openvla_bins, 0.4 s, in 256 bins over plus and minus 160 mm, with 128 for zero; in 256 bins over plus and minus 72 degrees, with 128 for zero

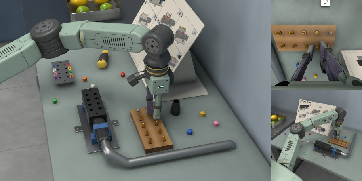R 59 61 1363, -1 80 60, -24 -58 77, 18. Camera 905, 0 -80 -60

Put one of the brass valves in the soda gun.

128 128 128 128 128 128 0
